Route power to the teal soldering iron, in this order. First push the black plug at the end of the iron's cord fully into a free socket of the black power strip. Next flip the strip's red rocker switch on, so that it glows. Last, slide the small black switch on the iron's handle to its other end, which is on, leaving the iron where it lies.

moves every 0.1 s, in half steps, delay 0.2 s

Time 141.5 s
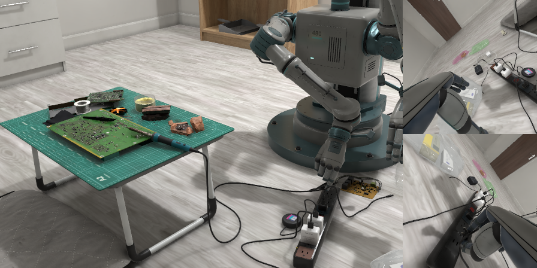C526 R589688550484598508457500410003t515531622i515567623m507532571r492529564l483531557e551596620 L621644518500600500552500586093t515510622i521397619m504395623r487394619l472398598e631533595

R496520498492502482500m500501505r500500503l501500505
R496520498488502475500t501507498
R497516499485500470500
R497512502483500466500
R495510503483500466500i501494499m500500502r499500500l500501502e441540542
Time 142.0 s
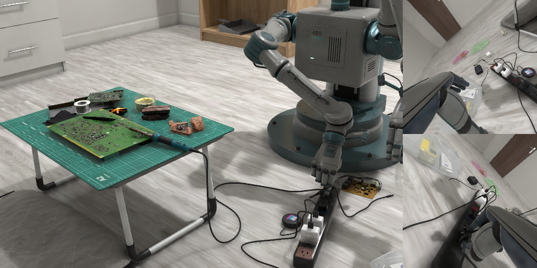C526 R589692549498600501455500411004t515531622i515567623m507533576r492529569l483530561e545601623 L621644518500600500552500586093t515510622i521397619m504395623r487394619l472398598e631533595

R495508503482500464500t501506498i501495499e442546548
R495506503482500464500r500500501l500501503e447550552
R495506503482500464500t501506499m500501502
R495508503482500464500
R497508502483500466500t502506499
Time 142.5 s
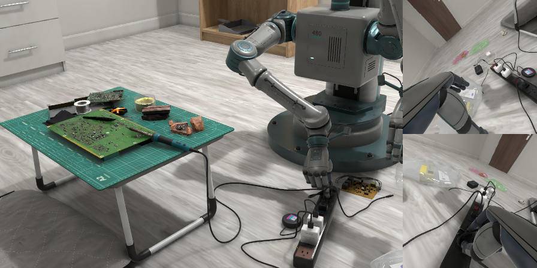C526 R589694549529595485455500411004t514531622i516566623m507533578r492529571l482531563e530611634 L621644518500600500552500586093t515510622i521397619m504395623r487394619l472398598e631533595

R498508504483500463500r500501500
R499510503483500463500
R497510502482502464500
R498510501482502464500m500500501l501500502
R498510501482500464500r499500500
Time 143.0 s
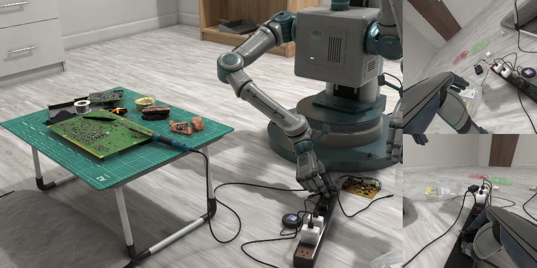C526 R588694549557577472456501410005t513531622i516566623m507534580r492530572l482531564e522625648 L621644518500600500552500586093t515510622i521397619m504395623r487394619l472398598e631533595

R498510501484500468500
R498508501486502476500
R501506502491502484500
hold
hold
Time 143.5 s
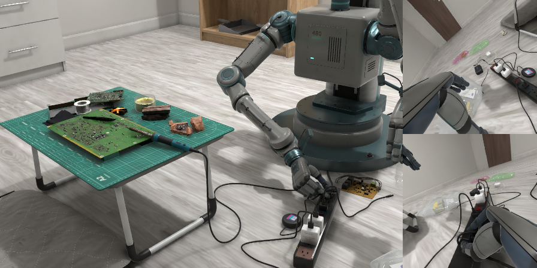C526 R588695549576553462455500410005t515531622i516566623m507534581r491530573l482531566e525642662 L621644518500600500552500586093t515510622i521397619m504395623r487394619l472398598e631533595

hold
Rt501508498i501492499m500500501
Rt502519493i502481495m500500499l501500500
Rt504530487i505469490m500499497r500499496l501500498e509512507
Rt505536481i507463485m500499496l501500496e513518511
Rm500499496r500499496e513520511
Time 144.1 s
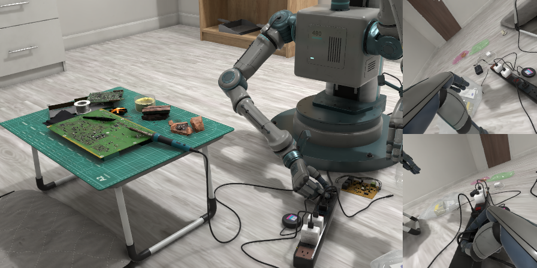C526 R588695549577550461455500411003t515531622i515566623m507534581r491530573l482531565e526644663 L621644518500600500552500586093t515510622i521397619m504395623r487394619l472398598e631533595

Rm500499496r500499496l501500496e513520511
Rt504529487i505471490m500499496r500499496l501500496e514520513
R502500499t504530486i506470489m500499496r500500496e512516509
R501492497501494506500t504533483i506466487m500499496r500500496l501500498e493490492
R502482496505488513500t505536481i507463485e475460473
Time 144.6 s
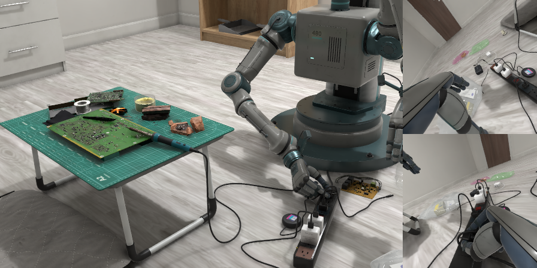C526 R588695549577550461455500411002t515532622i515565623m507533574r492529567l483531559e529648666 L621644518500600500552500586093t515510622i521397619m504395623r487394619l472398598e631533595

R501472495508482521500t504529487i505470490m500500497r500500497l501500499
R501468495509478527500t502521492i503479494m500500497r500500497l501500498
R499472494510478529500t503522492i503478494m500500498l501500499
R499478494508480530500t503526489i503474492
R500484496504480530500t504529487i505471490l501500501
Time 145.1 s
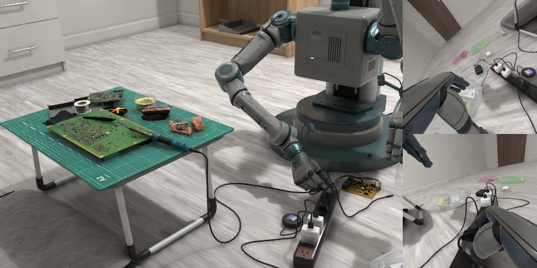C526 R588690549572565475468499405002t514532622i516566623m507532570r492529563l483531556e522636658 L621644518500600500552500586093t515510622i521397619m504395623r487394619l472398598e631533595

R502488496500482532500t505532484i506467488
R501492495500482532500t504531486i505469489
R501494495500482532500t504527488i505473491e511448463
R501492495499482533500t503522491i503478494
R505494497500482535500t503521492i502480494
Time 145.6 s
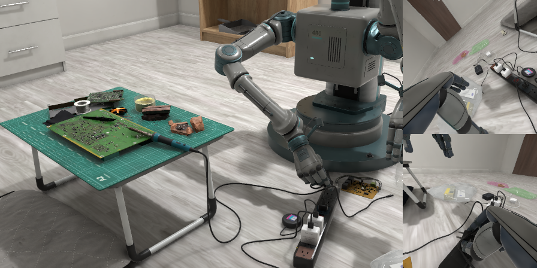C526 R588687548553584488486494401002t514532622i517565623m507532569r492528563l483531556e521616645 L621644518500600500552500586093t515510622i521397619m504395623r487394619l472398598e631533595

R504494495501484534500t503519493i503482495
R504494495500482532500t503521492i503479494
R501494495499482533500i503479495
R501496495499484533500t502519493i502481495
R502498496500482532500i503481495
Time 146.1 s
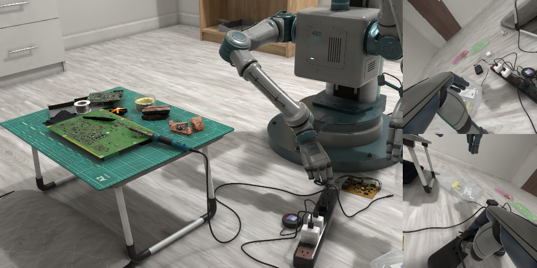C526 R588686547527596494505492400002t515532622i515566623m507532569r492528563l483531556e526602636 L621644518500600500552500586093t515510622i521397619m504395623r487394619l472398598e631534595

R502498496500482532500m500501501e533464476
R504498495500484532500
R504498495499482533500
R502500496499482533500
R503500498497482530500
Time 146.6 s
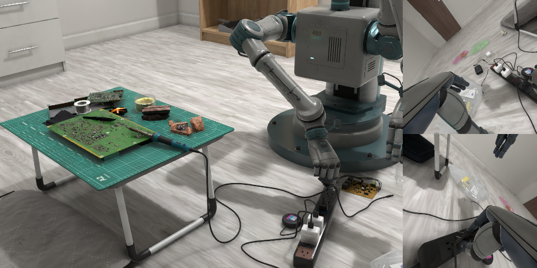C526 R587686546497600495523496403003t514531623i516565623m507533570r492528563l483531556e535592629 L621644518500600500552500586093t515510622i521397619m504395623r487394619l472398598e631533595

R503502498492478526500
R502502499489474520500
R502504499485472518500
R502504499484470516500
R500506500484470516500t503522492i503480495
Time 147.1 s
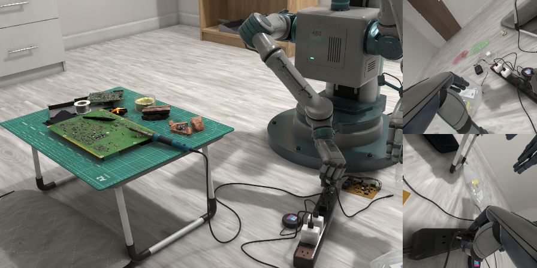C526 R587686545475595484543497410003t514531623i516565623m507533570r492528563l483531556e543587625 L621644518500600500552500586093t515510622i521397619m504395623r487394619l472398598e631533595

R498506501485472518500t502520493i502482496e482516508
R498508501485472518500
R498508501484472516500
R498508501484472516500
R497508499485472518500t503522492i503481495
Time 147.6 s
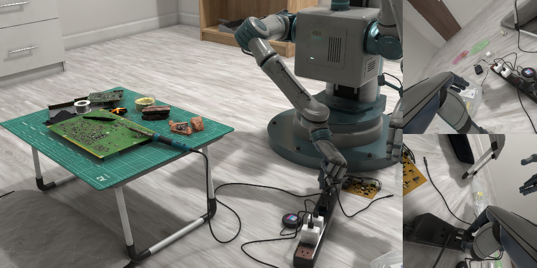C526 R587687544467587463567494426003t514531623i515565623m507533570r492528563l483531556e539590626 L621644518500600500552500586093t515510622i521397619m504395623r487394619l472398598e631533595

R500508500487472517500t503520493i503482496
R497508499486472515500
R497506499487476514500
R497506499490482511500t503522492i503481495
R497504499493486509500t502521492i502482495
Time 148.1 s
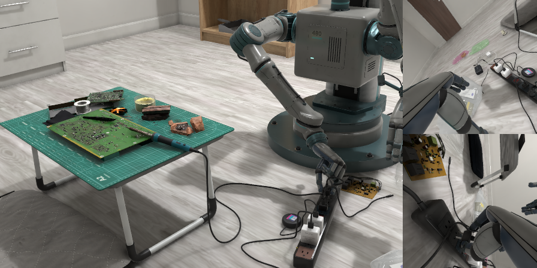C526 R586689543466575443585497447003t514530623i516564623m507533570r492528563l483531556e535595628 L621644518500600500552500586093t515510622i521397619m504395623r487394619l472398598e631533595

R498504501494490506500
R500500500
hold
hold
hold
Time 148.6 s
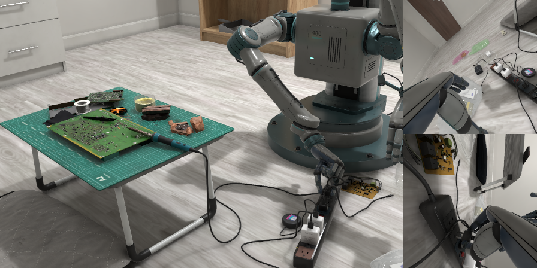C526 R586689543468570436589499455003t514531623i515565623m507533570r492528563l483531556e533598630 L621644518500600500552500586093t515510622i521397619m504395623r487394619l472398598e631533595

R501502497
R500504496498502497500
R500504496498504497500
R500502496498504497500
hold
R499502498
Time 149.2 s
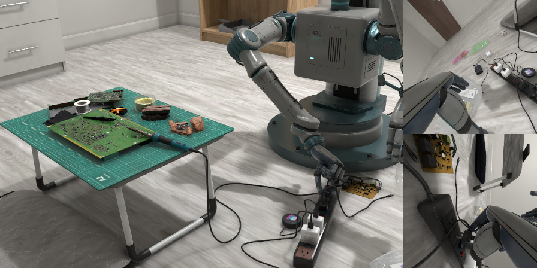C526 R586690542468569436588497453003t514531623i515565623m507533570r492528563l483531556e533599630 L621644518500600500552500586093t515510622i521397619m504395623r487394619l472398598e631533595

hold
R500500500
hold
R499500503
hold
R498502501
R500504500
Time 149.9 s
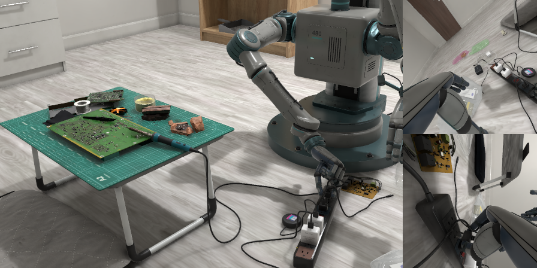C526 R586690542468569435588497453003t514531623i515565623m507533570r492528563l483531556e533600630 L621644518500600500552500586093t515510622i521397619m504395623r487394619l472398598e631533595

R500506500
R501510502e494516506
R500512500e496516505
R500510500
hold
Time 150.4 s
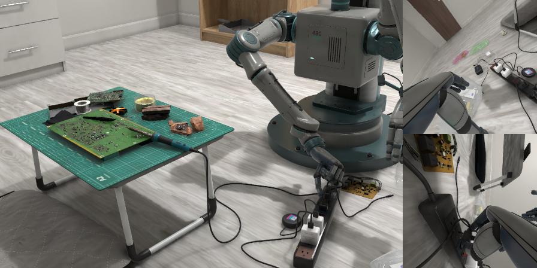C526 R586691542468569435588497453003t514531623i515565623m507533570r492528563l483531556e532602631 L621644518500600500552500586093t515510622i521397619m504395623r487394619l472398598e631534595

R500500500t503521492i503479495 L500500500
Rt504523491i504477494
hold
hold
R498500501
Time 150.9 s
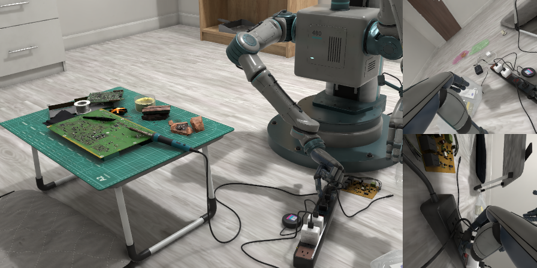C526 R586692542468569435588497453003t514531622i515565623m507533570r492528563l483531556e532603631 L621644518500600500552500586093t515510622i521397619m504395623r487394619l472398598e631533595

hold
Rt504527489i503475492
Rt504530487i503471490
R498502501t505533485i504467488
R499506503t505535482i503463485
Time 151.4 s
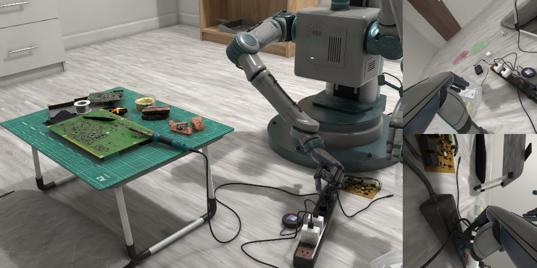C526 R586692542468569435588496453002t514531622i517565623m507533570r492528563l483531556e532603631 L621644518500600500552500586093t515510622i521397619m504395623r487394619l472398598e631533595

R499510503t505536481i503462484
R499512503i506462484
R499514503
R498516504
R498516504
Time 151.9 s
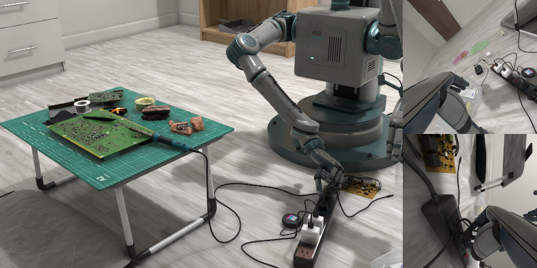C526 R586693542468569435588496453001t513533622i516566623m507533570r492528563l483531556e532604631 L621644518500600500552500586093t515510622i521397619m504395623r487394619l472398598e631533595

R498518504
R499520503
R499522503
R498524504
R498524504
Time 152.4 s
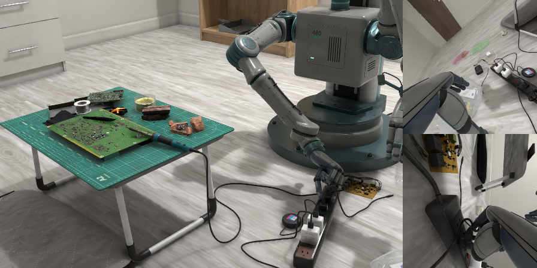C526 R586694542468569435588496453001t510533622i515566623m507533570r492528563l483531556e532606631 L621644518500600500552500586093t515510622i521397619m504395623r487394619l472398598e631533595

R498526504
R498530504
R497534502
R500502500502500499500
R498502501503500501500
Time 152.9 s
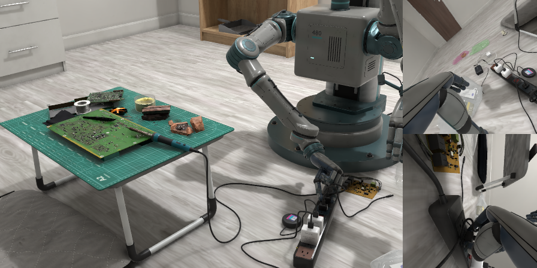C526 R586696542468568434588495453001t509533622i515566623m507533570r492528563l483531556e532608632 L621644518500600500552500586093t515510622i521397619m504395623r487394619l472398598e631533595

hold
hold
hold
hold
R497508502503500501500
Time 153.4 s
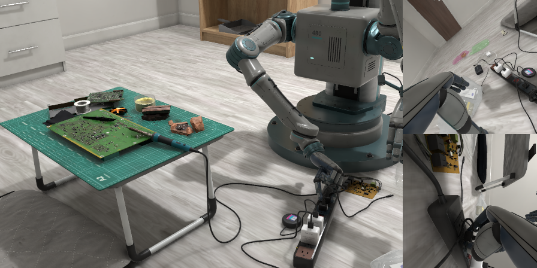C526 R586695542469569434588495453001t510533622i515566623m507533570r492528563l483531556e532607631 L621644518500600500552500586093t515510622i521397619m504395623r487394619l472398598e631533595

R497512502
R497514502503500501500
R498516504
R496516505
hold
R495516503
hold
R496516505
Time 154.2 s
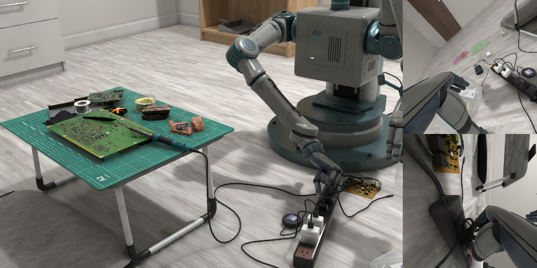C526 R586696543469569434588495453001t509533622i515566623m507533570r492528563l483531556e532607631 L621644518500600500552500586093t515510622i521397619m504395623r487394619l472398598e631533595

hold
R495512503
R495508503
R496506505
hold
R497508502
hold
R500500500500500500500
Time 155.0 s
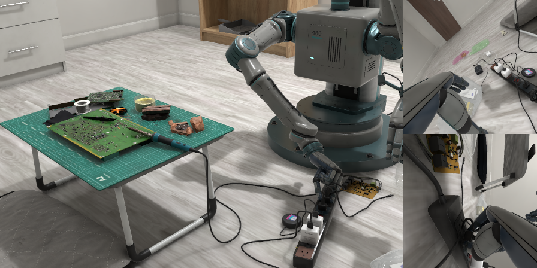C526 R585695543469569435588496453001t510533622i515566623m507533570r492528563l483531556e532606631 L621644518500600500552500586093t515510622i521397619m504395623r487394619l472398598e631533595

hold
hold
hold
R500500500500500500500
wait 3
Rl500500501
Rt508532484i506466487m500500501r499500501l500500502
Rt506516493i503482495m500500503r500500503l500500505
Rt504498499i500499500m499502513r499501509l500501511
Rt504493500i499504500m499501512l500502512
Rt504492500i499504500m499503511
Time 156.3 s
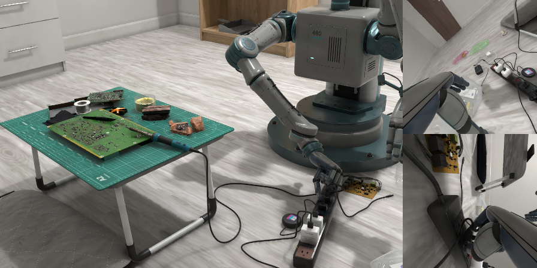C526 R585695543469569434588495453002t511532622i516566623m507533572r492528566l482531559e532606632 L621644518500600500552500586093t515510622i521397619m504395623r487394619l472398598e631533595

Rt503493500i499504500m500503506r500501503l500501506
Rt503494500i500502500m500501503r500501503
Rt503496501i500499500m500501502r500501503l500501502
R500500504t503484500i500510500l501501501
R503498512501500502500t502484500i500512500
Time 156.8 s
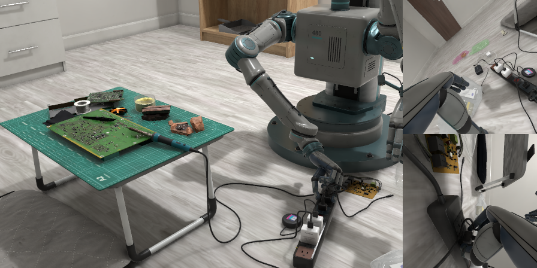C526 R586695543469569435588495453013t514525621i515571623m506536586r492531576l481532570e532606632 L621644518500600500552500586093t515510622i521397619m504395623r487394619l472398598e631533595

R506490518l501500501
R509480520t499498500
R510476522502502499500t498503501
R511474523
R510478522t499502500
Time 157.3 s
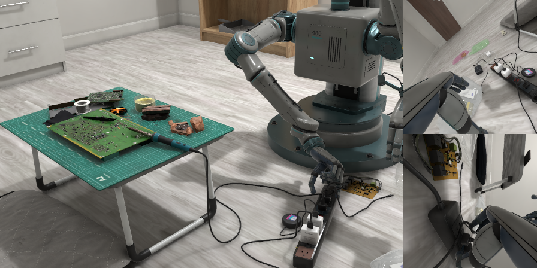C526 R587692547469569435588496453034t516510622i515582623m506537587r491531578l482532571e531603632 L621644518500600500552500586093t515510622i521397619m504395623r487394619l472398598e631533595

R507484517
R503490510
hold
hold
hold
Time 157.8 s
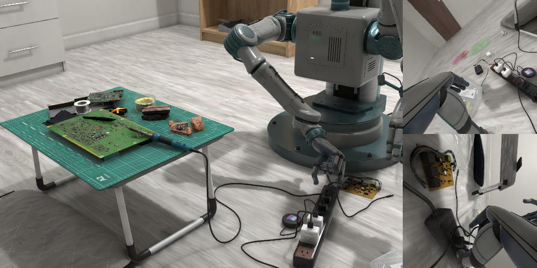C526 R589687551468570436588496453032t515513622i515582623m506537587r491531578l482532571e531596632 L621644518500600500552500586093t515510622i521397619m504395623r487394619l472398598e631533595

Re511492491
R502500499e527466482
Re546454471
Re553448471
Re557450474
Re566450475
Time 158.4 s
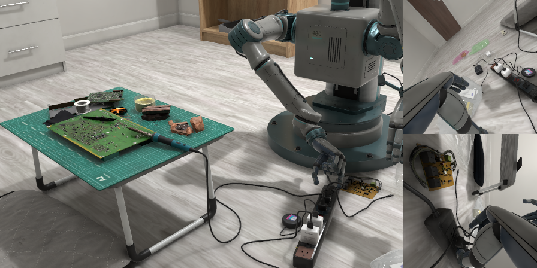C526 R589688551468570436588496453032t515513622i515582623m506537587r491531578l482532571e536591629 L621644518500600500552500586093t515510622i521397619m504395623r487394619l472398598e631533595

R500500500e572456476
R496488498504502500500t500504500i500498500e557456487
R494466494511506496500e526452505
R488444484517510490500i500498500
R483430471524514486500t500502500i500497500
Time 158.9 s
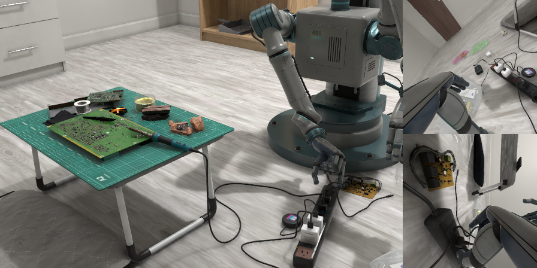C526 R589687551468570436588496452031t515513622i515582623m506537587r491531578l482532571e552578623 L621644518500600500552500586093t515510622i521397619m504395623r487394619l472398598e631533595

R468436454526516485500t500502500i500497500m500500499l501500500
R456460437526514485500t501513497i501486499m500498496r500499497l501500497
R448482426526514485500t500502500i500498500m500500499r500500499l501500500
R444496424524514486500t500498501i500503500m500500501r500501500
R451516432521512488500t499494501i499507500
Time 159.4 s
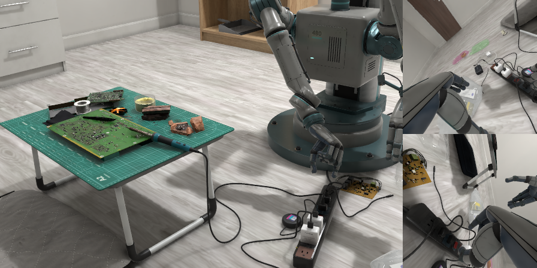C526 R582673542471585456581497441020t515520622i515575623m506536586r492531577l482532570e550568628 L621644518500600500552500586093t515510622i521397619m504395623r487394619l472398598e632533595

R457540442516508491500r500500501l500501501
R472556461509506495500
R488558484
R498550497500500500500
R500538500
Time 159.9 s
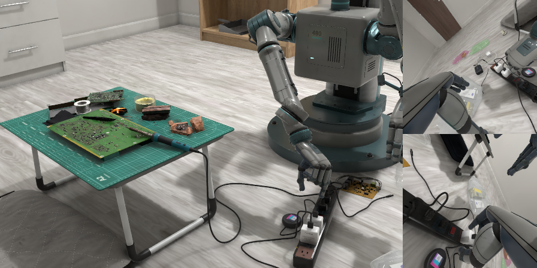C526 R570679526477594475575500433024t515518622i515577623m506536587r492531578l482532570e549586622 L621644518500600500552500586093t515510622i521397619m504395623r487394619l472398598e631533595

R501524502
hold
R500502500
hold
hold
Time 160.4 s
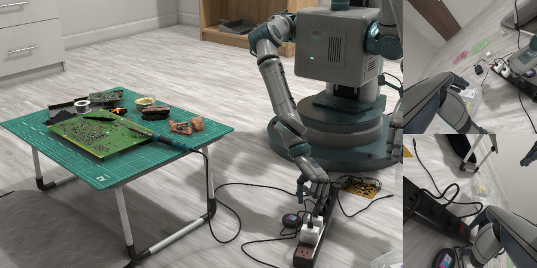C526 R570688525477594475575500433024t515518622i515577623m506536587r492531578l482533570e549593621 L621644518500600500552500586093t515510622i521397619m504395623r487394619l472398598e632533595

R499508503
R499516503
R499520503
R500518500
R500518500
R500518500
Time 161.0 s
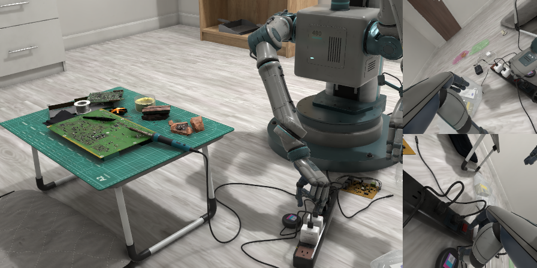C526 R570691526477594475575500433024t515518622i515577623m506536587r492531578l482533570e549595621 L621644518500600500552500586093t515510622i521397619m504395623r487394619l472398598e632533595

R500514500
R501514502
R501516502500500500500
R499514503i501500500
R500506504i502500500
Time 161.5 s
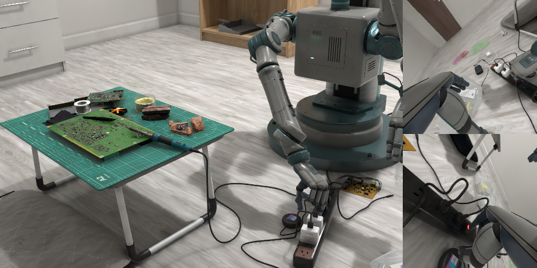C526 R570694525477594474574499433024t515518622i514577623m506536587r492531578l482533570e549599621 L621644518500600500552500586093t515510622i521397619m504395623r487394619l472398598e632533595

R500496504
R502480503
R501464502
R500456500
R500458500i499500500
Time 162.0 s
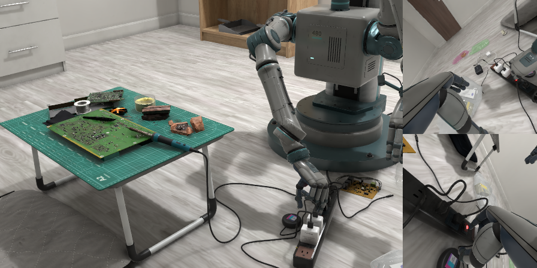C526 R570691526477594474574499433024t515518622i516578623m506536587r492531578l482533570e549597621 L621644518500600500552500586093t515510622i521397619m504395623r487394619l472398598e632533595

R500474500
R500492500
hold
hold
R497474499499502503500
R493444500499502505500
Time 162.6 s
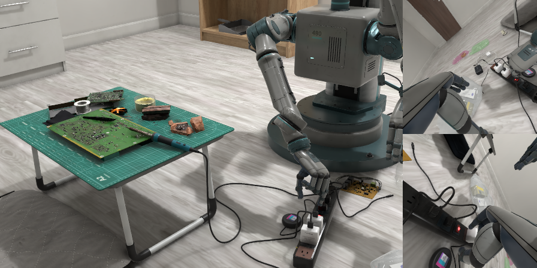C526 R570684526477594474574500433024t515518622i515578623m506536587r492531578l482533570e548590622 L621644518500600500552500586093t515510622i521397619m504395623r487394619l472398598e632533595

R488420500500502507500
R487408501500504507500
R488398500498506508500
R488396500498504508500
R486400499498504508500
